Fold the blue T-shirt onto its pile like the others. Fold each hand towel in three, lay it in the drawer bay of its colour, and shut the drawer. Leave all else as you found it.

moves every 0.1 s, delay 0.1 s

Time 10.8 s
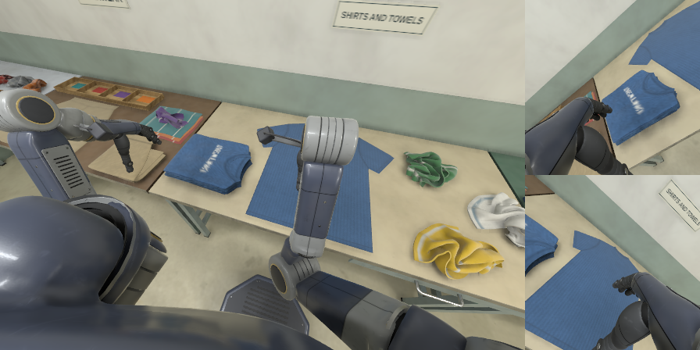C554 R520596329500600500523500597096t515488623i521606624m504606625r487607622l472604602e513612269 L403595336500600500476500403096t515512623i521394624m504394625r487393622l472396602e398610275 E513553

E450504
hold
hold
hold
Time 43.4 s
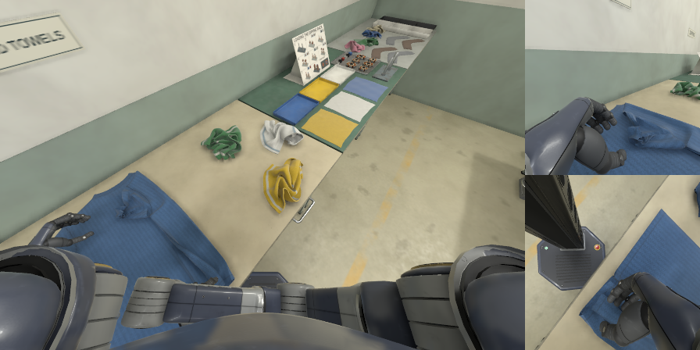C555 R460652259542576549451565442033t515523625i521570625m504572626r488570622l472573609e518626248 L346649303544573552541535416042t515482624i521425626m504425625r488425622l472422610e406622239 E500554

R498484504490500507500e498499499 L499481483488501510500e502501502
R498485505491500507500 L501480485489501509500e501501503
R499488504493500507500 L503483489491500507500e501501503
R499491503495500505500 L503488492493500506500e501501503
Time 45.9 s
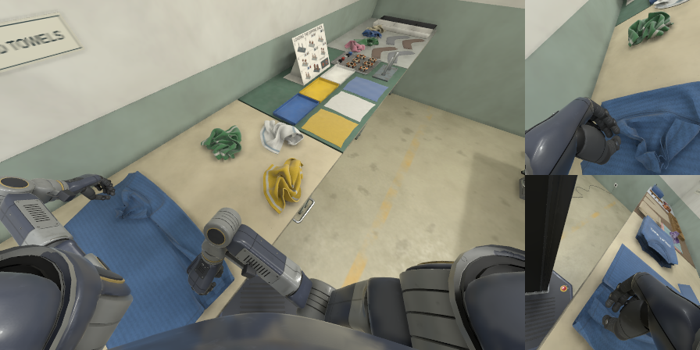C555 R463653265503600504436505424012t515534624i521560625m504560626r488561622l472563609e533632248 L353648334504600498482499402007t515463623i521442625m504440625r488439622l473437610e398614260 E500554

R505521503 L506527520498505503500i500499500
R503522502499500501500 L505531516499501502500
R503519501 L504526510
R503512501 L503516505
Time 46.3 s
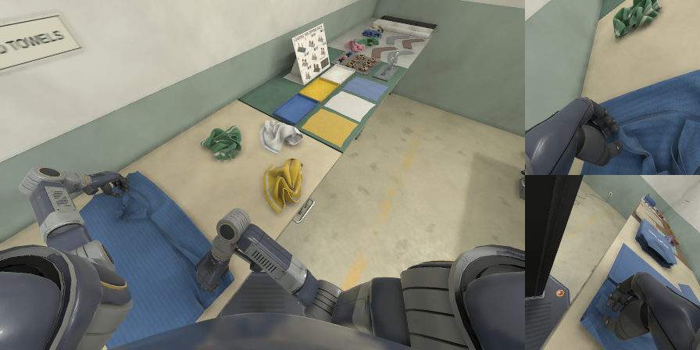C555 R464661266499600499436498424012t515533624i521561625m504560626r488561622l472563609e538633247 L355659342498600493473492404012t515467624i521440625m504440625r488439622l473437610e397612266 E500554

R502505500 L502506502501500500500
hold
hold
hold
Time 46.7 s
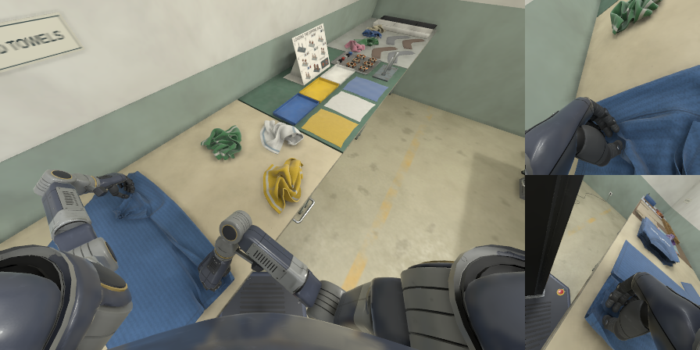C555 R465665266499600499435498424012t515533624i521561625m504560626r488561622l472563609e539633247 L355664344498600493473493404012t515467624i521439625m504440625r488439622l473437610e398612268 E500554

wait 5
R501500499 L501500499
R501501499
L501500499
R501501499 L501500499
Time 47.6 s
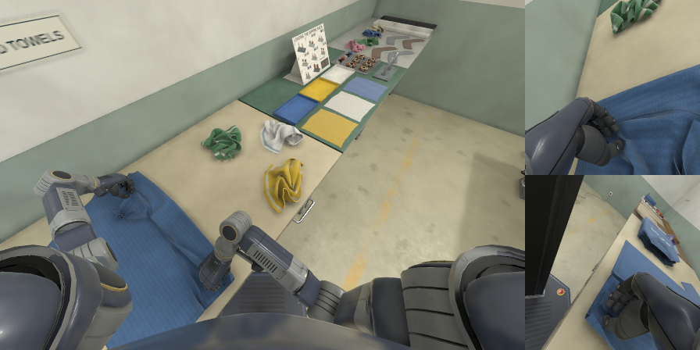C555 R465665266499600499436498424012t515533624i521561625m504560626r488561622l472563609e539633247 L355664344498600493473493404012t515467624i521439625m504440625r488439622l473437610e398612268 E500554

R501501499 L501501499
R501501499
R501501499 L501500499
R501501499 L501500499
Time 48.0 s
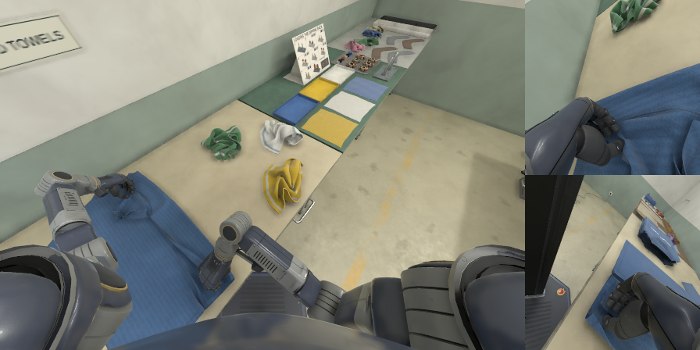C555 R465665266499600499436498424012t515533624i521561625m504560626r488561622l472563609e540633247 L355665344498600493473493404012t515467624i521439625m504440625r488439622l473437610e398612268 E500554

R501501499
L501500499
Rm499501499
hold
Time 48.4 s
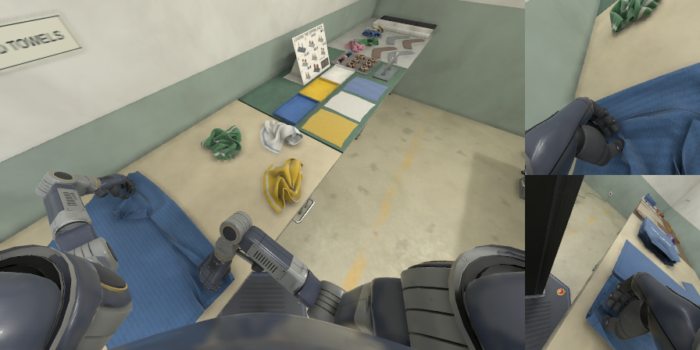C555 R465666266499600499435498424012t515533624i521561625m504560626r488561622l472563609e540633247 L355666344498600493473493404012t515467624i521439625m504440625r488439622l473437610e398612268 E500554

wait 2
R500501499t500492500i500508500m500507501r500508500l500507500 L501499497t500508500i500492500m500492500r500492500l500492500
R499501498t500485500i500517499m500514501r500509500l499514500 L500499494t500515500i500485500m500486500r500491500l500487500
R499500497t500486500i500519499m501514501r500510500l500511500 L499500491m500487500r500490500l500488500
R498500496t500488500i500516499m501511500r500509500l501507500 L499500491i500492500r500492500l500493499
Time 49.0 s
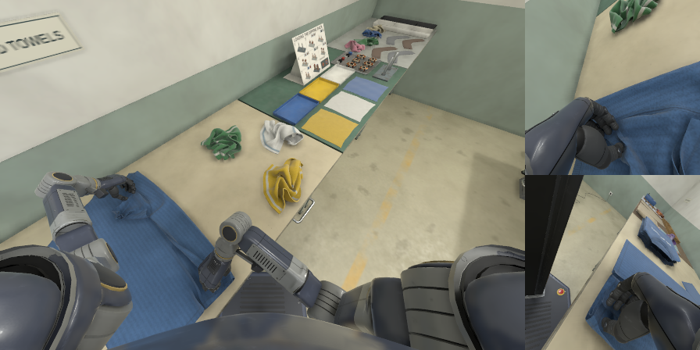C555 R464666266499600499435498424026t515527624i521567625m504567625r488567622l472570609e539633247 L355665343497600493473493404027t515474624i521432625m504432625r488432622l473430610e398613267 E500554

Ri500504500m500504499r500506500 L499500493i500496500
R500499498t500499500i500496501m500500499
Rt500505500i500500501m499500500r500499500l500499500 L501499498
R501500499t501512498i500498500m500499500
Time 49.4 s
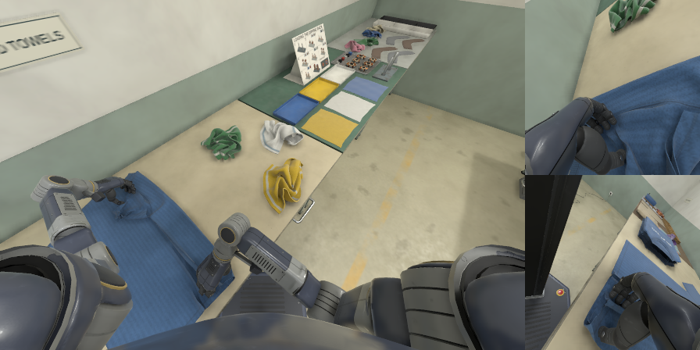C555 R464666265499600499436498424047t515516624i521579625m504577625r488575622l473577610e539633247 L354666341498600493473493404043t515482624i521423625m504425625r487425622l473423609e399614266 E500554

Rt501518497i500495500m500497500
Rt501519496i500491499m500495499 Li500501500
Rt501510498i500494499r500498500l500498500
Rt500502500i500497500m500496500r500496500l500496500
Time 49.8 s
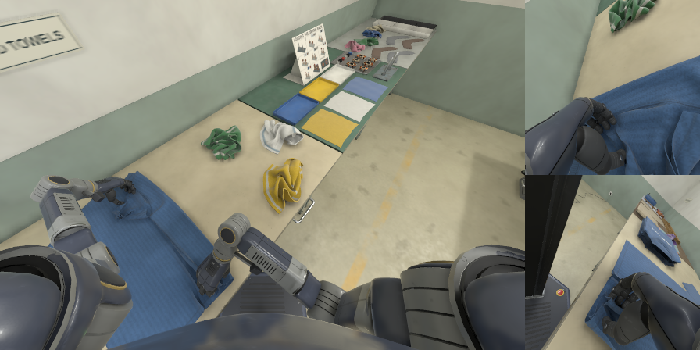C555 R464666265499600499436498424025t516534622i521574625m504574625r488574622l473576609e539633247 L354666340498600493473493404043t515482624i521423625m504425625r487424622l473423609e399614265 E500554

Rt500496502i500501501m500498501 L500499498t500507500i500494500m500493500r500493500l500495500
R500499498t499487503i500506501m500505501r500504500l500503501 L499500495t500515500i500484500m500485500r500486500l500485499
R499499497t499475503i500514501m500515501r500514500l500513500 L499499492i500482499m500484500r500486500
R498500496t499471501i500517500m500518500r500517500l501516499 L499499491t500509500i500485499m500487500l500492499
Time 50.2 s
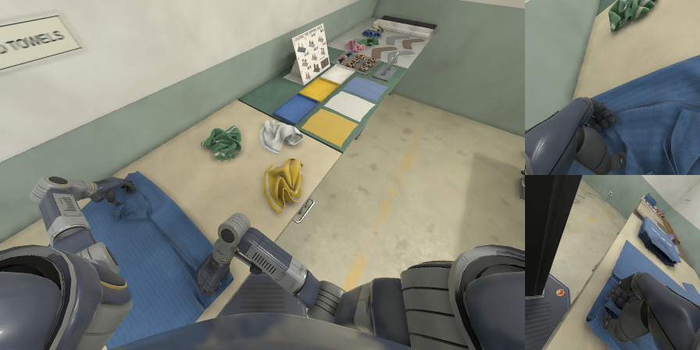C555 R463666265499600499435498424026t516532623i521573625m504572625r488572622l472574610e539633247 L354666340498600493473493404056t515488624i521417625m504418625r487417622l473415609e399614265 E500554

R498500497t500479500m500513500r500514500l500514498 L499500492i500491499m500492500
hold
Rt500496500i500502500 Li500499500
Lt500496501i500502501r500502500l500502501
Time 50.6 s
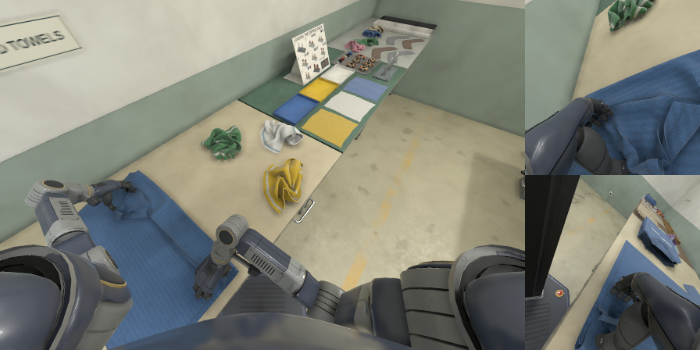C555 R462666264499600499436498424071t515504624i521590625m504590625r488590622l472591608e539633247 L353666337498600494473493404079t515497624i521402624m504405625r487409622l472407608e399615264 E500554

Lt500490500i500507501m500502500
Lt501484500i500511502m500505501
Lt501480498i500513501m500506500
Lt501488499i500510500m500506500r500504500l500503501
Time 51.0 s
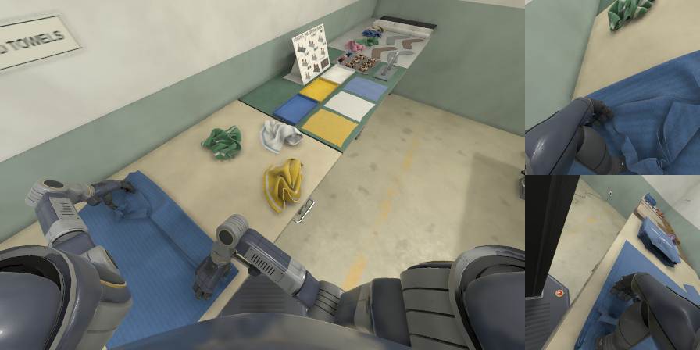C555 R462666264499600499436498424073t515503624i521591625m504591625r488591622l472591608e539633247 L353666337498600494473493404065t515488625i521408626m504407625r487411622l472409609e399615264 E500554

Rt500496500i500504500m500505500r500505500l500505498 L501499498t500496500m500504500r500505500l500502500
R500500498t500487500i500509501m500513500r500511499l500508497 L500499495t499509502i500497501m500498501r500499500l499498499
R499501497t501486499i500514499m500514500r500515499l500511494 L499499492t499524502i500487501m500488501r500489500l499490496
R499501496l500508496 L498499491t500531499i500480498m500482500r500483500l500488495
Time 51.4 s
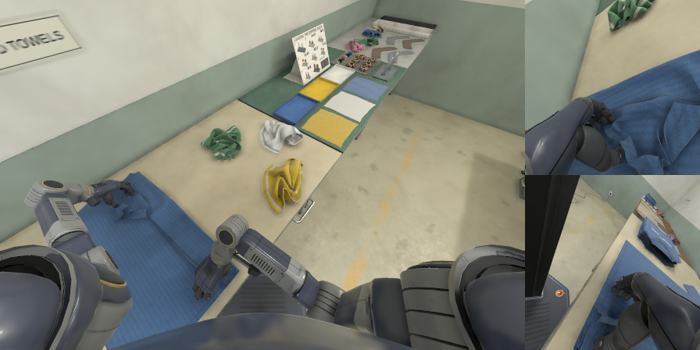C555 R462666264499600499435498424085t514497625i521597626m504597626r487596622l473595607e539633247 L353666336498600493473493404050t516479624i521415626m504412625r487414622l472411609e399615263 E500554

R499501496t500496499r500505500l499507497 L499499491t500525497i500483497m500485499l501490495
Li500487496m500489499r500491499l500494497
L500499498i500495498r500495499
Li500500501m500496499l500498499
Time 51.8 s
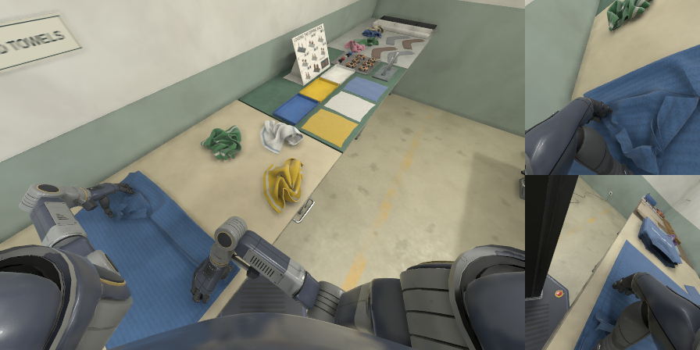C555 R462666263499600499436498424096t515488623i521604625m504606626r487607621l472603603e539633247 L352665333498600494473493404096t515511623i521394624m504393625r487396622l472397603e400616262 E500554

hold
Lm500499500
Rt501500500 Lm500501500
hold
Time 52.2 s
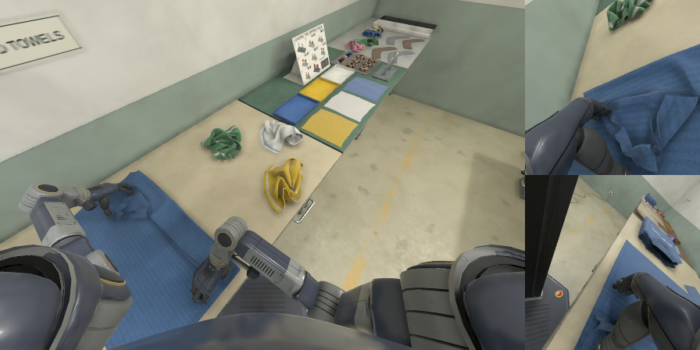C555 R462666263499600499436498424096t515488623i521604625m504606626r487607621l472603603e539633247 L352665333498600493473493404096t515512623i521395624m504390625r487394621l472395602e400616261 E500554

R500499499 L501498499m500502500
R500492499 L501491497
R500483499 L500483494
R501473501500503500500 L497474487501497500500m500501500
R504466505500505500500 L496467479502492500500
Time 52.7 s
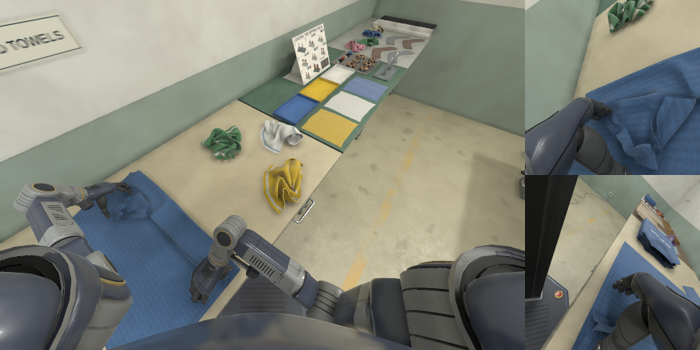C555 R461663263499600499435498424096t516488623i521604625m504606626r487607621l472603603e538633247 L352662332498600493473493404096t515512623i521395625m504392625r487394621l472395602e399616261 E500554

R507466511501506499500 L498466472503490499500
R509469518501507499500 L499469469503490499500
R511473524500507499500t499500500 L499473466502490499500
R512476528500506499500 L500478465502491499500
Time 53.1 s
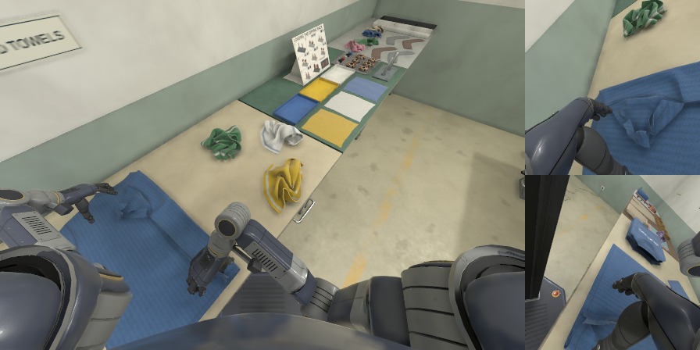C555 R464648268499600500429499430096t516488623i521604625m504606626r487607621l472603603e535632249 L350648321499600497487497401096t515512623i521395625m504393625r487394621l472395602e402619254 E500554

R510482524501505500500 L501484469502493499500
R508490517501504500500 L502490477501495499500
R505495509 L502495487500497500500
L501498495
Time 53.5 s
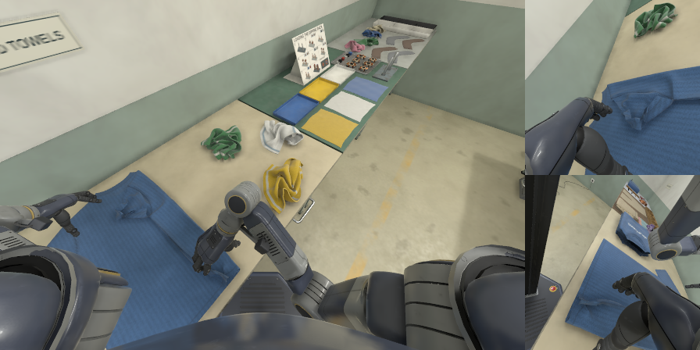C555 R468641278499600500423500436096t515488623i521604625m504606626r487607621l472603603e530631252 L351641308500600500498500400096t515512623i521395625m504393625r487394621l472395602e406622249 E500554

hold
hold
hold
hold
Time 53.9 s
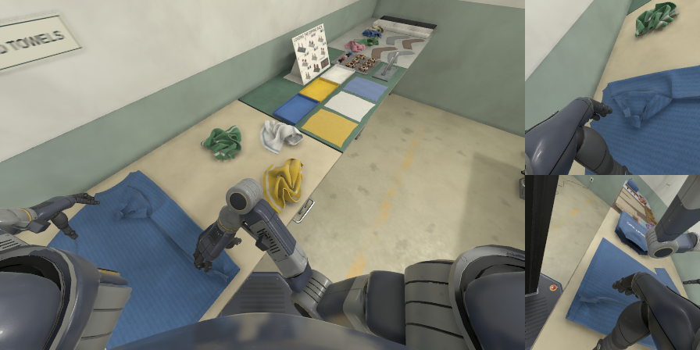C555 R468640279500600500423500436096t515488623i521604625m504606626r487607621l472603603e530630253 L351640307500600500499500400096t515512623i521395625m504393625r487394621l472395602e406623248 E500554

R501500499
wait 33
B500500503
B500501508
B500501514
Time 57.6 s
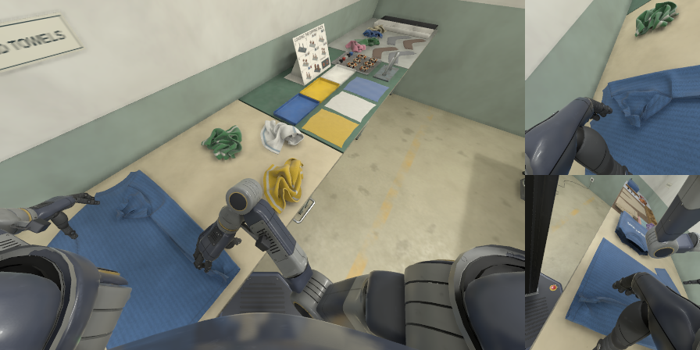C555 R468640279500600500423500436096t515488623i521604625m504606626r487607621l472603603e530630252 L350640307500600500499500400096t515512623i521395625m504393625r487394621l472395602e406622249 E500554

B500502520
B500503527
B499503532
B499503538
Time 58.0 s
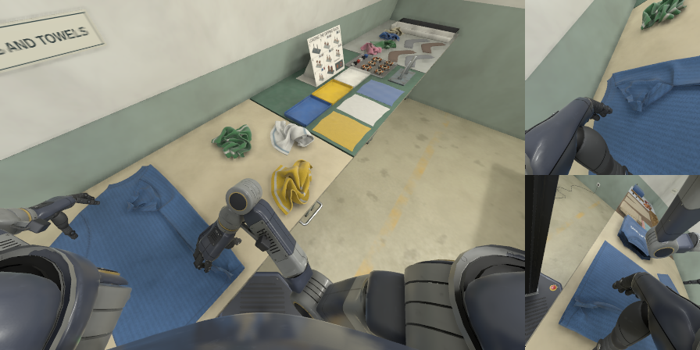C555 R468640279500600500423500436096t515488623i521604625m504606626r487607621l472603603e530630252 L350640307500600500499500400096t515512623i521395625m504393625r487394621l472395602e407622250 E500554

B500504543
B500504548
B499504553
B499505558
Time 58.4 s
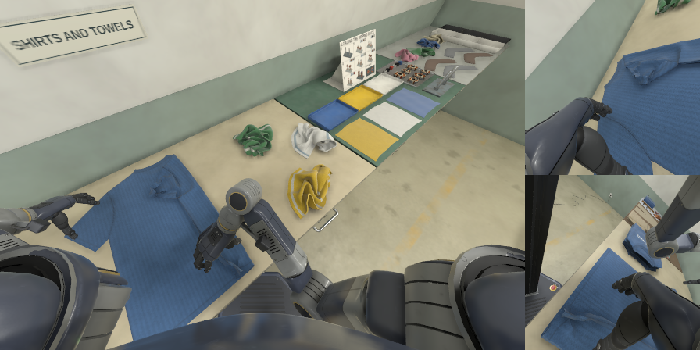C555 R468640279500600500423500436096t515488623i521604625m504606626r487607621l472603603e530630252 L350640307500600500499500400096t515512623i521395625m504393625r487394621l472395602e407622250 E500554

B499506563
B499506567
B499506570
B499506572
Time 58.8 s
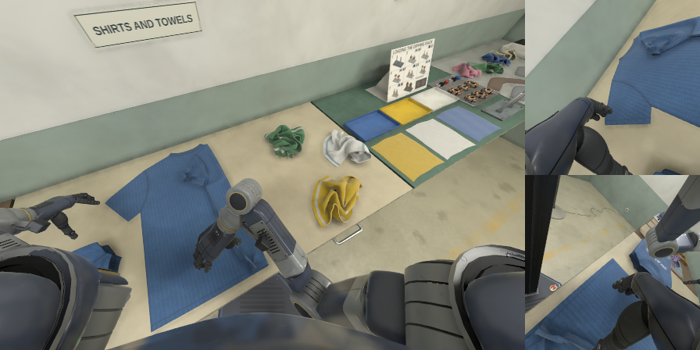C555 R468640279500600500423500436096t515488623i521604625m504606626r487607621l472603603e531630252 L350640307500600500499500400096t515512623i521395625m504393625r487394621l472395602e407622251 E500554

B499507575
B499507578
B499507580
B499507582
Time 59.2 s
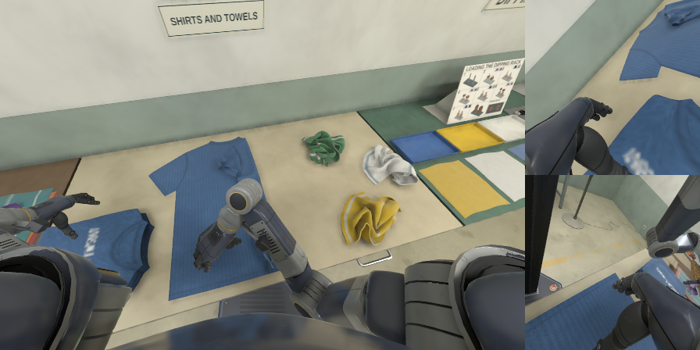C555 R468640279500600500423500436096t515488623i521604625m504606626r487607621l472603603e531630252 L351640307500600500499500400096t515512623i521395625m504393625r487394621l472395602e407622251 E500554

B499507583
B499507583
B499508583
B499508583
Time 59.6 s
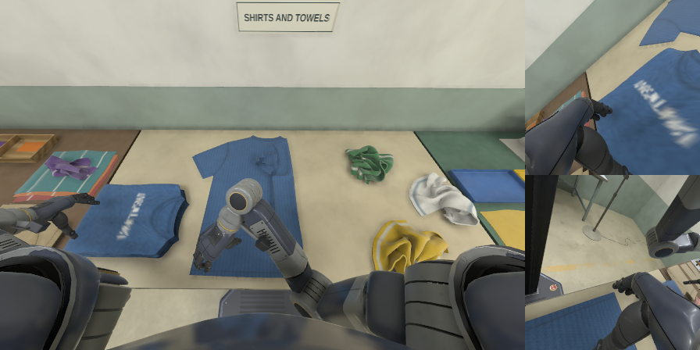C555 R468640279500600500423500436096t515488623i521604625m504606626r487607621l472603603e531630252 L351640307500600500499500400096t515512623i521395625m504393625r487394621l472395602e408622251 E500554

B499507582
B499507580
B499507579
B499507577
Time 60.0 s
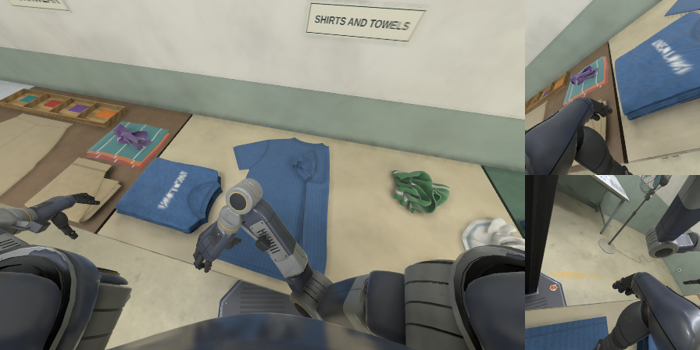C555 R468640279500600500423500436096t515488623i521604625m504606626r487607621l472603603e531630252 L351640307500600500499500400096t515512623i521395625m504393625r487394621l472395602e408622251 E500554

B499506574
B499506571
B499506568
B499506564
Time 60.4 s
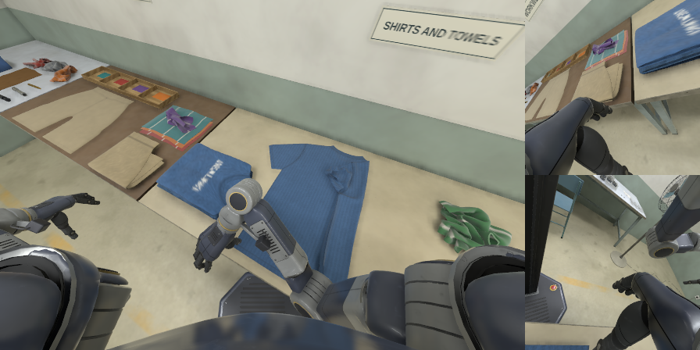C555 R468640279500600500423500436096t515488623i521604625m504606626r487607621l472603603e531630252 L351640307500600500499500400096t515512623i521395625m504393625r487394621l472395602e407622251 E500554

B499505560
B499505555
B500505550
B500504546
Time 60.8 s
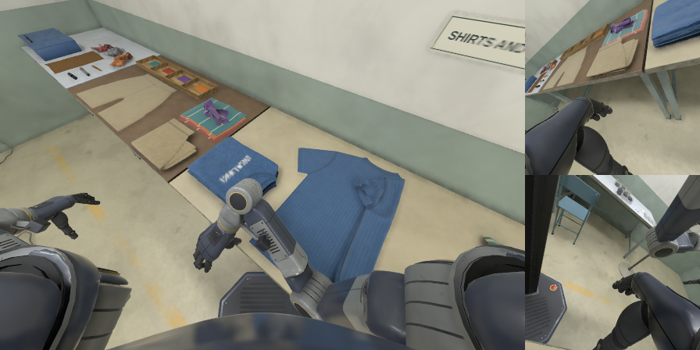C555 R468640279500600500423500436096t515488623i521604625m504606626r487607621l472603603e531630252 L351640307500600500499500400096t515512623i521395625m504393625r487394621l472395602e407623250 E500554

B500503541
B499503535
B499503529
B500502523
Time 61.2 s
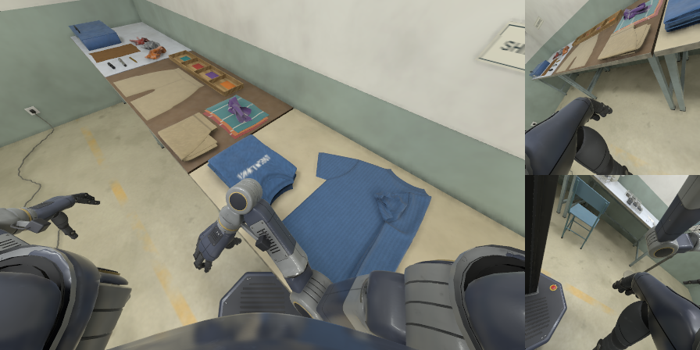C555 R468640279500600500423500436096t515488623i521604625m504606626r487607621l472603603e530630252 L351640307500600500499500400096t515512623i521395625m504393625r487394621l472395602e407622249 E500554

B500501517
B500501511
hold
hold
